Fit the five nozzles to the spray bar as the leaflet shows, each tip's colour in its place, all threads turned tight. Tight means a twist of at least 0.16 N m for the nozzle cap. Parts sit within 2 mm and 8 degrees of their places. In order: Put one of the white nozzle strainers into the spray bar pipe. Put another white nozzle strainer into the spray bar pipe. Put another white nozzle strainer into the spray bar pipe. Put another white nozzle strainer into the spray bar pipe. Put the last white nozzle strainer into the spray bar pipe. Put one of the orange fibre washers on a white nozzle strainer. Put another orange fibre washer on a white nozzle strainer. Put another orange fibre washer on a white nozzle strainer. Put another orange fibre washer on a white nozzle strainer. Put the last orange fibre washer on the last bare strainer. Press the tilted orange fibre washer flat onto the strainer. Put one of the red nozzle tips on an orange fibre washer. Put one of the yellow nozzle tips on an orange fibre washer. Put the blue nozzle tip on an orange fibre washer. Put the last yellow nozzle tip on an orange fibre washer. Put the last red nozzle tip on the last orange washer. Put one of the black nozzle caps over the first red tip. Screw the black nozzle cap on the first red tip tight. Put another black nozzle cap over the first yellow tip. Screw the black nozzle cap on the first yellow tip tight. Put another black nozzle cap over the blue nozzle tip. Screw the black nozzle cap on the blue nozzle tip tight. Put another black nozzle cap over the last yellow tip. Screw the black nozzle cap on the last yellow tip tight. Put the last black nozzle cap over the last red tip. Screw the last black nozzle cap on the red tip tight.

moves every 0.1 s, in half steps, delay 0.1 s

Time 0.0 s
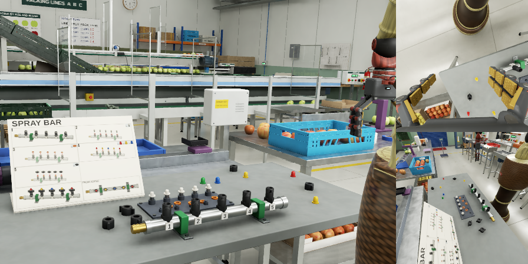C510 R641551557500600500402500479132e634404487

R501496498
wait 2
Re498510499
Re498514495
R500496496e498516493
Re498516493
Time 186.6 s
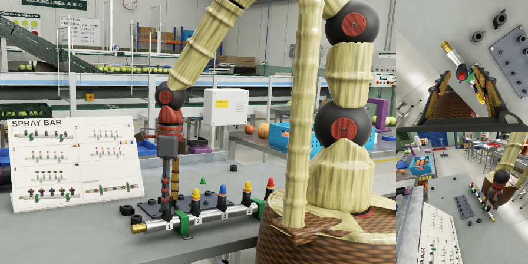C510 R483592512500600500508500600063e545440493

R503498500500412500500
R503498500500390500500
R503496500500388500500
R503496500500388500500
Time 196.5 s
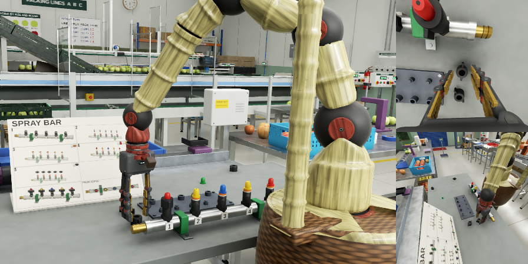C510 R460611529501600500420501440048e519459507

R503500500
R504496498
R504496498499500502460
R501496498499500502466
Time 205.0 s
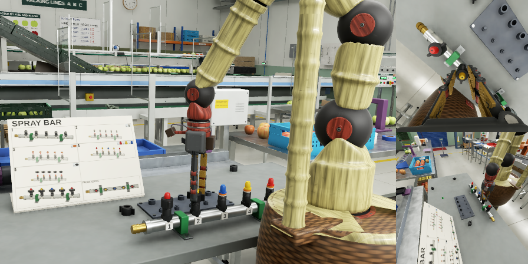C510 R502590523500600499525501597032e557437496

hold
hold
R503498497
hold
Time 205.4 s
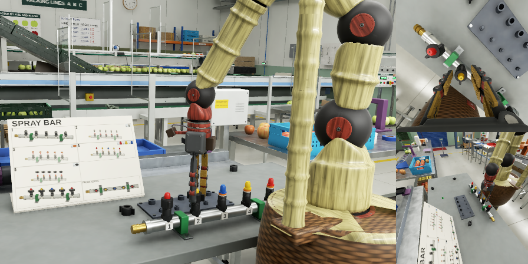C510 R502591524500600500526500597059e557437496

hold
R503496500500494500500
R503496500500454500500
R503496500500412500500
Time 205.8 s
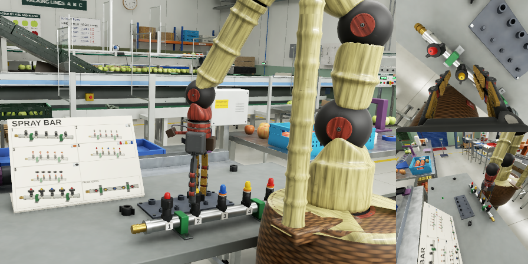C510 R503591524500600500513500599063e557437496

R503498497500392500500
R504498498500388500500
R504496498500388500500
R503496500500388500500
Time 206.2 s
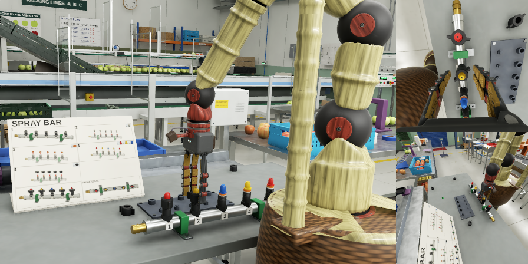C510 R503591523500600500437500577063e557437496

R503496500500386500500
R503498500500386500500
R503498500500388500500
R504498501500388500500
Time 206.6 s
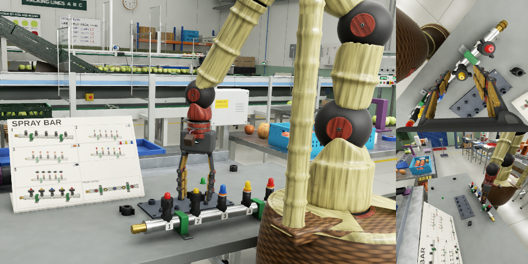C510 R503591523500600500400500505063e557437496

R504496501500388500500
R503496500500388500500
R503496500500388500500
R502498501500388500500
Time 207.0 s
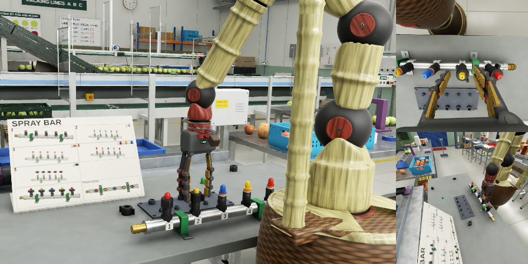C510 R503591524500600500429500430063e557437496

R502498501500388500500
R501498498500386500500
R501496498500386500500
R503496500500388500500
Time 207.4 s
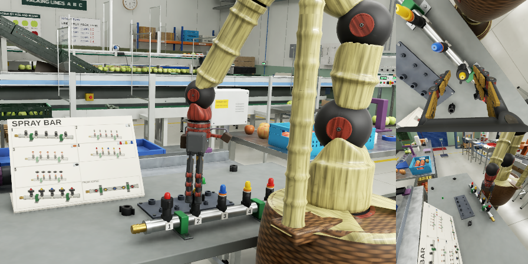C510 R503591524500600500505500400063e556437496

R503496500500388500500
R501498498500388500500
R501498498500388500500
R501496498500388500500
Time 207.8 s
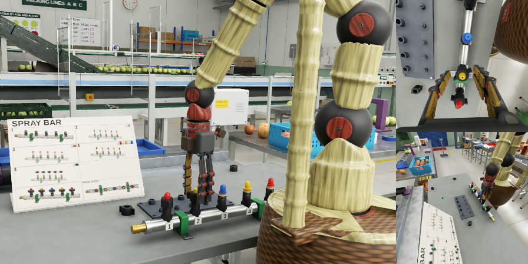C510 R502591524501600500577499436063e556437496

R503496500499388502500
R503496500499388502500
R503496500502388501500
R501496498502386501460
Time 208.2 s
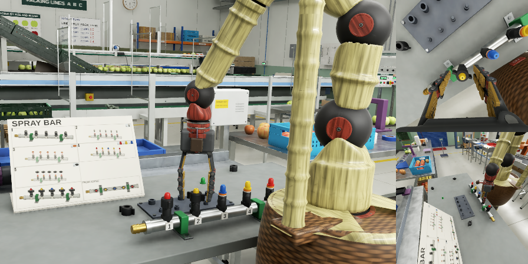C510 R502591524500600500599500513063e556437496

R503498497500386500460
R504498498500396500460
R503496500500434500500
R503496500500476500460
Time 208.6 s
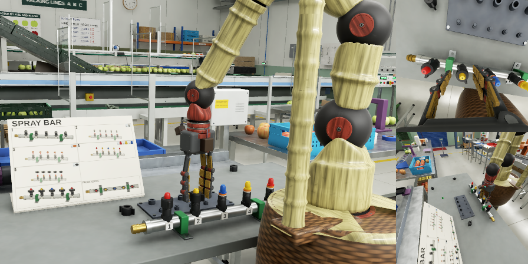C510 R502591524500600500567500574053e556437496

R503498500500496500460
R504498498500500500460
R503496500500500500464
hold
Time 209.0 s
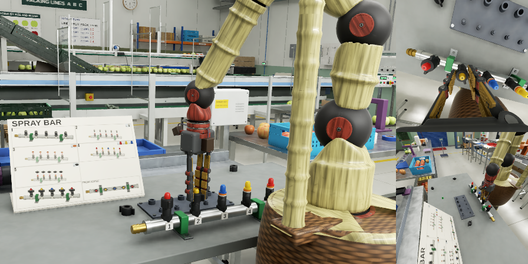C510 R502591524500600500566500576032e556437496

hold
hold
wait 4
R504494501500546500500
R504494501500592500500
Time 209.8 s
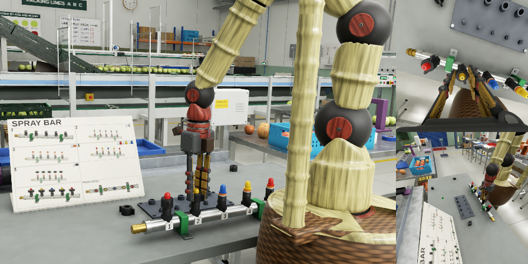C510 R502591524500600500574500567032e556437496

R504494501500610500500
R503494500500610500500
R503494500500610500500
R502494501500610500500
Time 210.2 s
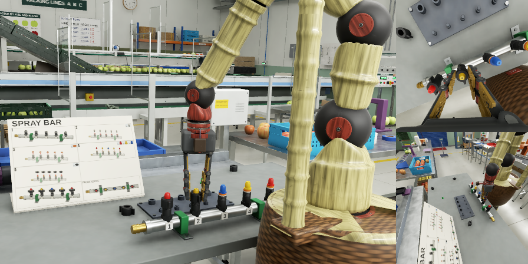C510 R503591524500600500600500493032e556437496

R502494501500610500500
R502494501502610501500
R502494501502610501500
R502494501500610500500
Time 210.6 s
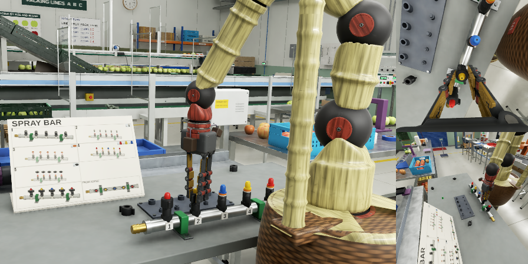C510 R503591524500600500563500423032e556437496

R502494501500612500500
R502494501502612501500
R500494503502610501500
R500494503500610500500
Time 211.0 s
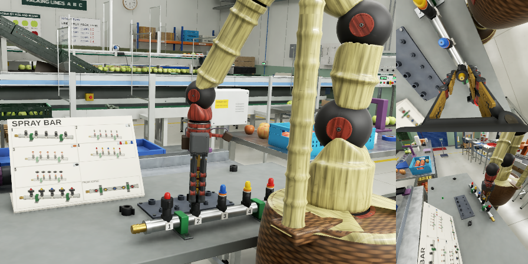C510 R503591523500600500487500401032e556437496

R502494504500610500500
R502494504503610500500
R502494504503610500500
R502496504502610501500
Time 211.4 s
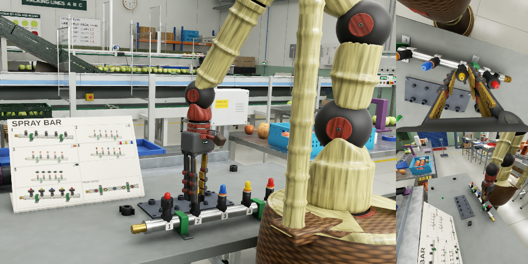C510 R503591523501600499419500441032e556437497

R503496503502610501500
R503496503503610500500
R503496503503610500500
R503496503503610500500
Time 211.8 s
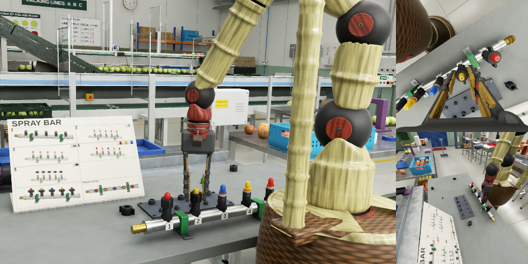C510 R503591523500600499402500518032e556437497

R505496504503610500500
R505496504503610500500
R505496504501610498500
R503496503501610498500
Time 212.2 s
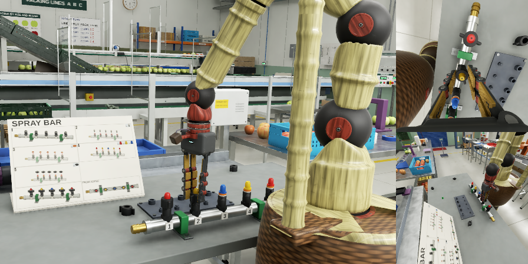C510 R502591523500600499446501584032e556437497

R503496503501610498500
R504496501501606498500
R504496501501582498500
R504496501501552498531
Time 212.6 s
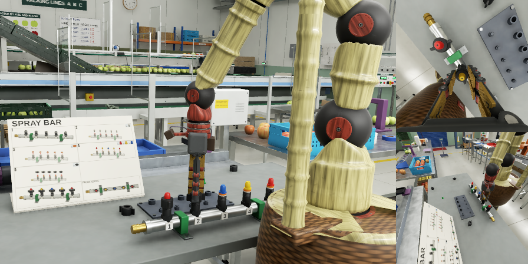C510 R502591523500600499516501599032e556437497

R504494501501524498500
hold
hold
hold
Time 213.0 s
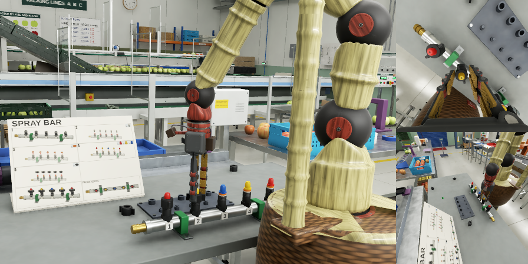C510 R503591524500600500526500596047e556437496

hold
hold
R503498500
R503498500502494501500
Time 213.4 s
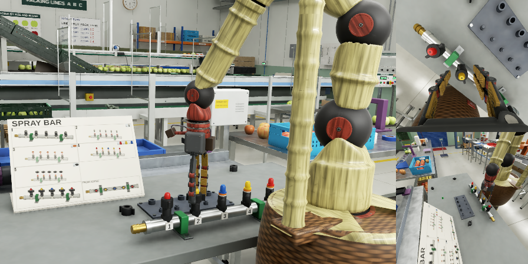C510 R503591524501600500526500597063e556437496

R503498500500456500500
R504496498500414500500
R504496498499394502500
R504496498499390502500
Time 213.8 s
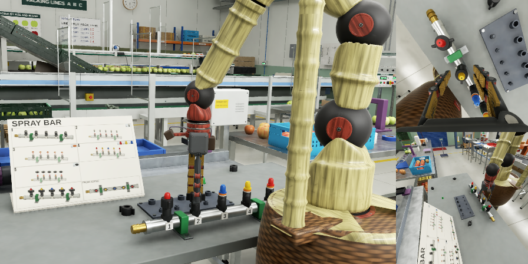C510 R503591524500600500475500597063e556437496

R504498501500390500500
R504498501500390500500
R503498500500390500500
R503496500500392500500
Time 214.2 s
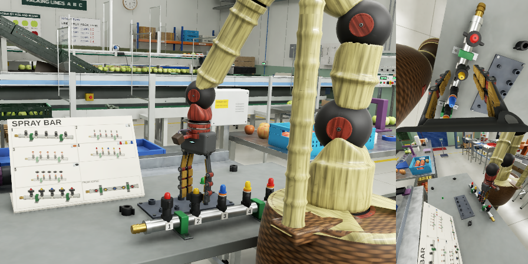C510 R503591524500600500412500548063e556437496

R503496500500392500500
R503496500500390500500
R503498500500390500500
R503498500500390500500
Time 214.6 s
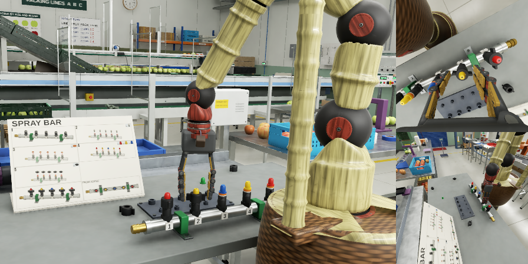C510 R503591524500600500405500470063e556437496

R503496500500390500500
R503496500500390500500
R503496500500392500500e499504502
R503498500500392500460
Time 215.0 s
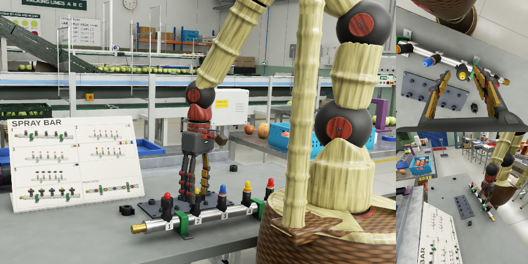C510 R503591524500600500456500410063e556437496

R502496501500390500460
R500496500500398500460
R501498498500436500500
R503498500500476500460
